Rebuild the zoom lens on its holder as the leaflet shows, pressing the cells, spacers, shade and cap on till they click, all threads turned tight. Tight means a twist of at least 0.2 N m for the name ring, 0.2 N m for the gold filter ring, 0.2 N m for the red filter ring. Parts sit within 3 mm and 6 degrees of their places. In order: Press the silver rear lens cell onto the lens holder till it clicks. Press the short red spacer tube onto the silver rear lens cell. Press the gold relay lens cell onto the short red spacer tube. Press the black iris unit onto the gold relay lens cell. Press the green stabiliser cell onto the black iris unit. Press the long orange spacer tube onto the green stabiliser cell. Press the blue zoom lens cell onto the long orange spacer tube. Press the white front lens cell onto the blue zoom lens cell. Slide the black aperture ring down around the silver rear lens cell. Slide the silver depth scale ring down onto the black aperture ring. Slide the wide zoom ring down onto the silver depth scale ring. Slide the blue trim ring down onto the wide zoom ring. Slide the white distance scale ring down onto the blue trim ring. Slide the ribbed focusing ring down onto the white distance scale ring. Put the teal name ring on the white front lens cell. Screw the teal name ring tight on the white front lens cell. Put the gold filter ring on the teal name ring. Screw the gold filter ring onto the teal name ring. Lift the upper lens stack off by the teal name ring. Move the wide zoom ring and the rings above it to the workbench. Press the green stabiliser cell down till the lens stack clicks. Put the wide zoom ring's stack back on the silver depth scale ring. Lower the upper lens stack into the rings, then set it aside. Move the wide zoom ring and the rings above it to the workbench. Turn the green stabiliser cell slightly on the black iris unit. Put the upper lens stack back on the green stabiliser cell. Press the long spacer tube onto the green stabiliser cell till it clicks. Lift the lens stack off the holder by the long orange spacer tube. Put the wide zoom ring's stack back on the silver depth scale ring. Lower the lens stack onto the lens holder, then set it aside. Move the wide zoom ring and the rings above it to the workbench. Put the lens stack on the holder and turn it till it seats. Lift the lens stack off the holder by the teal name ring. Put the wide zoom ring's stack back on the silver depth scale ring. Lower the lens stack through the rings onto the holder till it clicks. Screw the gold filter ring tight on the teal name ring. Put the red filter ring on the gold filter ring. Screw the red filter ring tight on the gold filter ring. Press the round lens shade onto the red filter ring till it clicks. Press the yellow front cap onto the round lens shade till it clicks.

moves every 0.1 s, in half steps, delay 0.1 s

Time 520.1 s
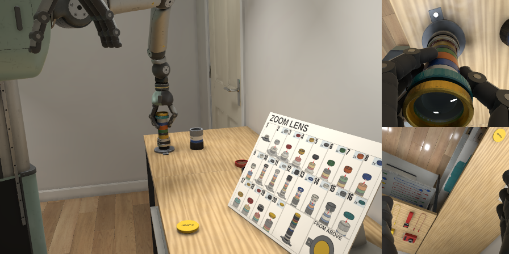C514 R446502438501600500577500564126t500425645i523574647m500574647r477574647e369423435 L465599663499600500599501485037t500523644i523482645m500469647r477480645e473469613

hold
hold
hold
L496496499
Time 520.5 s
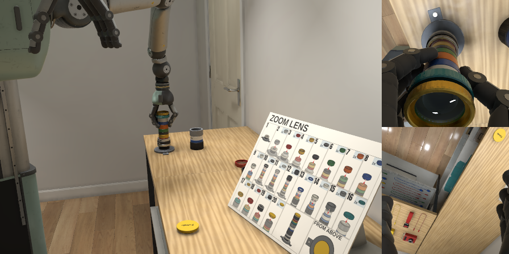C514 R446503438501600500577500564126t500425645i523574647m500574647r477574647e369423435 L465598663499600500599501485037t500523644i523482645m500469647r477480645e473469613

L494494499
L494494499
hold
hold
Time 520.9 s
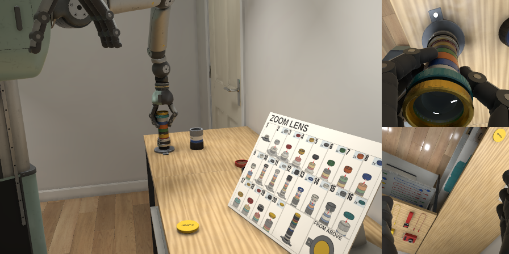C514 R446503438500600500577500564126t500425645i523574647m500574647r477574647e369423435 L465598663499600500599501485037t500523644i523482645m500469647r477480645e473469613

hold
L496492501
L496488501
L496482499
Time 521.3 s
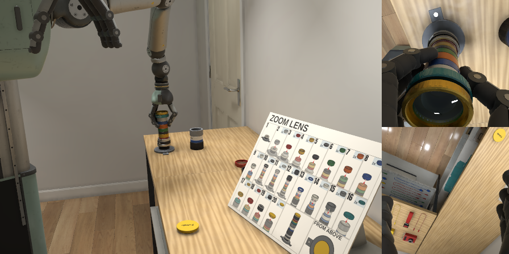C514 R446503438501600500577500564126t500425645i523574647m500574647r477574647e369423435 L465597663500600500599500485036t500523644i523482645m500469647r477480645e473469613

L496480499
L496474501
L498472500t500479492
L498474499
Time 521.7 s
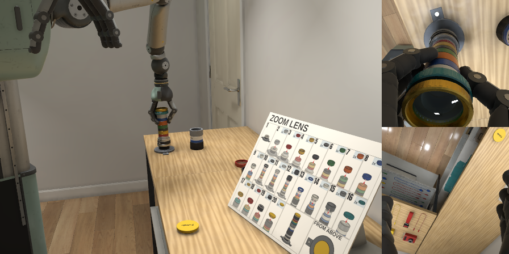C514 R446503438500600500577500564126t500425645i523574647m500574647r477574647e369423435 L465593663500600500599500485036t500523644i523482645m500469647r477480645e473466612

L496476499
L498472500
L498472500
L496476501
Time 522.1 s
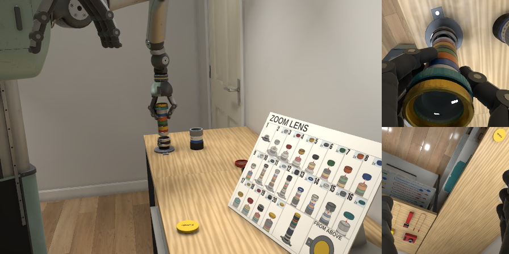C514 R446503438500600500577500564126t500425645i523574647m500574647r477574647e369423435 L465588663500600500599500485037t500524644i523482645m500469647r477481645e472461611

L496482501
L496488501
hold
hold
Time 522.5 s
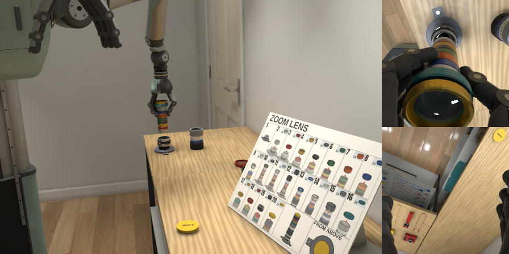C514 R446503438501600500577500564126t500425645i523574647m500574647r477574647e369423435 L465586663499600500599500485037t500524644i523482645m500469647r477481645e472459611

hold
L501490494
L505484488
L517484475
L528490461
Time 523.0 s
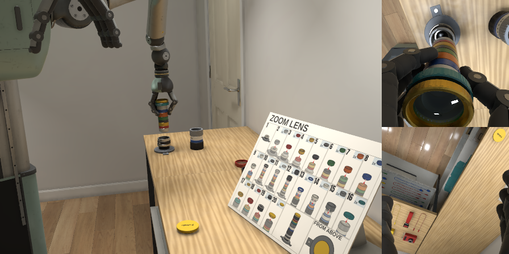C514 R446502438501600500577500564126t500425645i523574647m500574647r477574647e369423435 L466584661499600500599501485037t500524644i523482645m500469647r477481645e472457610

L541500447
L553512436
L558528431
L561540430
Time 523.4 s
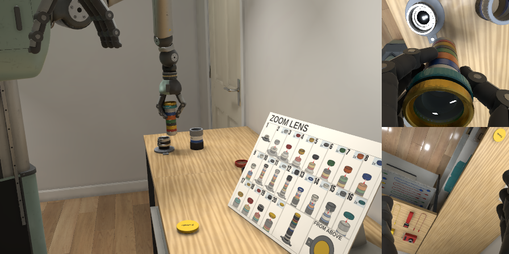C514 R446503438501600500577500564126t500425645i523574647m500574647r477574647e369423435 L477586649500600500599500485037t500524644i523482645m500469647r477481645e473451606

L551550439
L545552446
L530544462
L517536475
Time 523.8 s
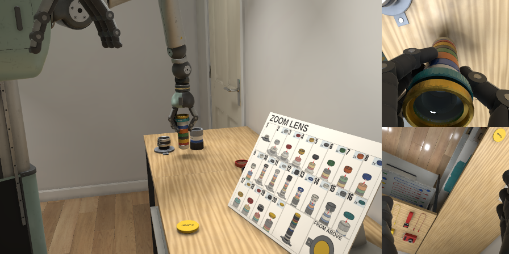C514 R446503438500600500577500564126t500425645i523574647m500574647r477574647e369423435 L488598636499600500599501485037t500524644i523482645m500469647r477481645e476455605

L507526488
L501518494
L498508499
L498500500
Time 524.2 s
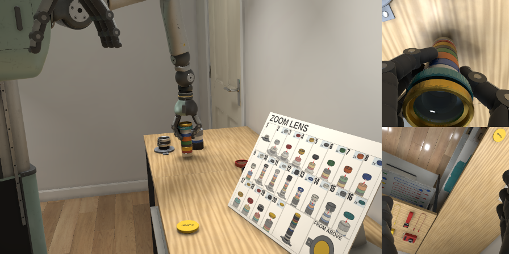C514 R446503438501600500577500564126t500425645i523574647m500574647r477574647e369422435 L490604634499600500599501485037t500524644i523482645m500469647r477481645e477460606

L498496500t500479492i500507497m500525492
hold
hold
hold
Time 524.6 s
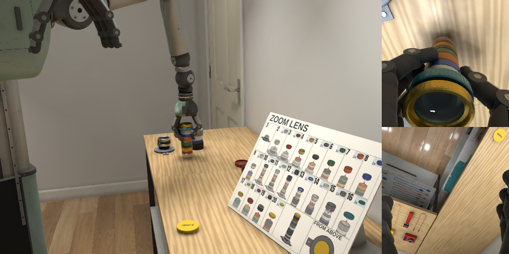C514 R446503438501600500577500564126t500425645i523574647m500574647r477574647e369423435 L490605634499600500599500485037t500524644i523483645m500470647r477481645e477461606

hold
L496496501
L496498501
L496500501
L498500499
L498500499
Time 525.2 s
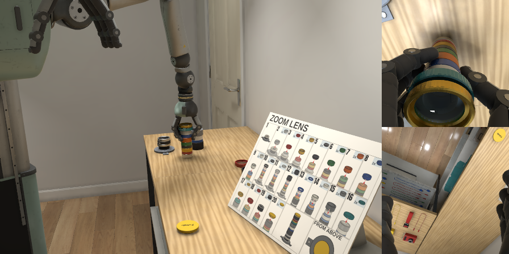C514 R446503438501600500577500564126t500425645i523574647m500574647r477574647e369423435 L490605634500600500599500485037t500524644i523483645m500470647r477481645e477462606

L496500501
L496500501
hold
L498500500
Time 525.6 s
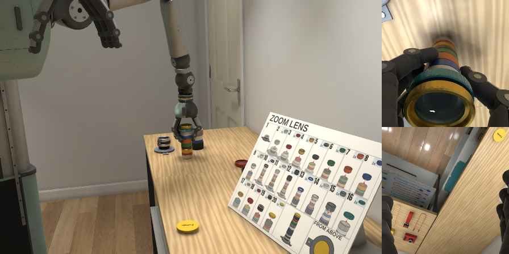C514 R446503438500600500577500564126t500425645i523574647m500574647r477574647e369423435 L490606634499600500599500485036t500524644i523483645m500470647r477481645e477463607

L498502500
L498494500
hold
hold
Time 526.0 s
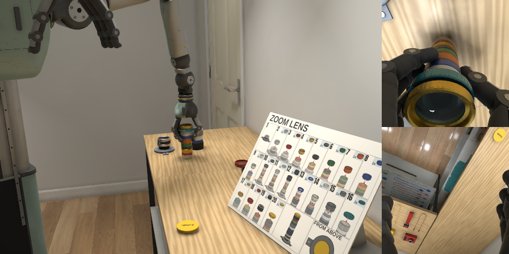C514 R446503438501600500577500564126t500425645i523574647m500574647r477574647e369423435 L490606634499600500599500485036t500524644i523483644m500470647r477481645e477463607

hold
L496496499
hold
hold
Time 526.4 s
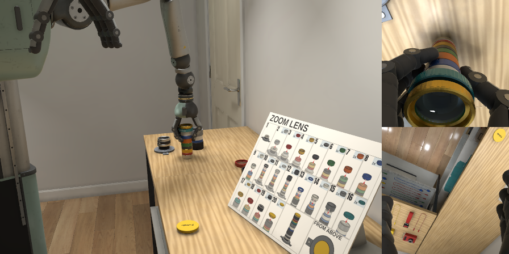C514 R446503438500600500577500564126t500425645i523574647m500574647r477574647e369423435 L490606634499600500599500485036t500524644i523483644m500470647r477481645e477462607

L496498501
L496500501501498498500
L496500499
L496500499500500500500
hold
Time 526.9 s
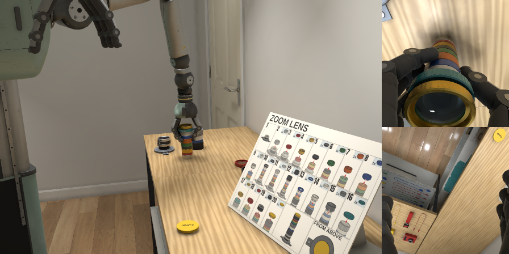C514 R446503438501600500577500564126t500425645i523574647m500574647r477574647e369422435 L490606634501600500599500486036t500524644i523483644m500470647r477481645e477462607

hold
L498496500
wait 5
Li500505498m500525492
hold
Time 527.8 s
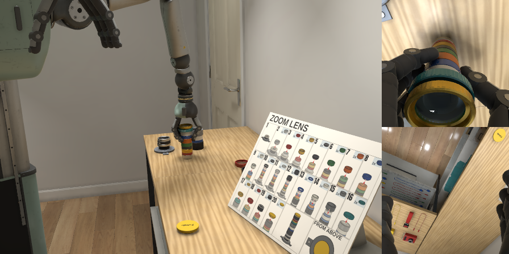C514 R446503438501600500577500564126t500425645i523574647m500574647r477574647e369423435 L490606634500600500599500485036t500524644i523483644m500470647r477481645e477462607

Lt500481493m500522493
Lt500491498i500502500m500510498r500504499
Lt500501500i500501500m500500501r500499500
Li500499500m500499500
Lr500499500
Lt500500499i500499500m500499500r500499500
Lt500501500i500498500m500499500r500498500
Lt500505500i500493500m500496500r500493500
Lt500506500i500488501m500496499r500491501
Li500487501m500498499r500491501
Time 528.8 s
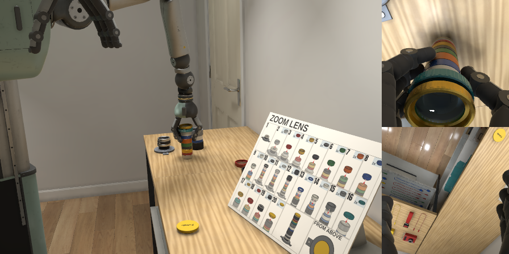C514 R446503438501600500577500564126t500425645i523574647m500574647r477574647e369423435 L490606634500600500599500485043t500527645i523480645m500467647r477477645e477462607

Lt500502500i500494501m500501499r500496501
Lt500504501i500495501m500499500r500496501
Lt500506500i500494500m500495500r500494500
Lt500508500i500493500m500494500r500493500
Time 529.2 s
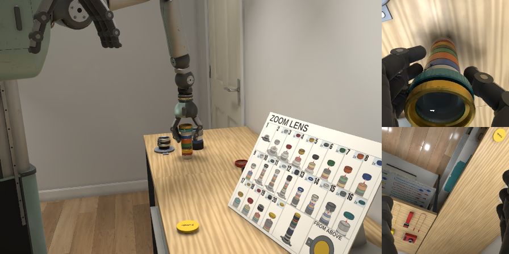C514 R446503438501600500577500564126t500425645i523574647m500574647r477574647e369423435 L490606634500600500599500485051t500533645i523468646m500465647r477469647e477462607

Lt500506500m500496500
Lm500499500
Lm500501500
Lt500504500i500496500m500498500r500496500
Lt500507500i500493500m500494500r500493500
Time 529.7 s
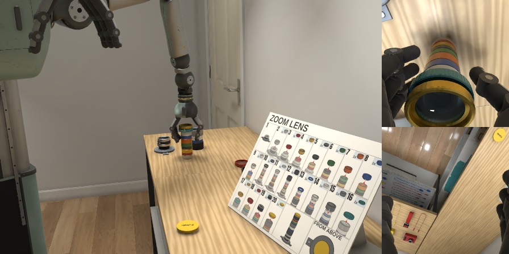C514 R446503438501600500577500564126t500425645i523574647m500574647r477574647e369423435 L490606634500600500599500485061t500539645i523462646m500460647r477462646e477462607

Lt500508500i500492500r500492500
hold
hold
Lt500501500i500500501m500501500r500499500
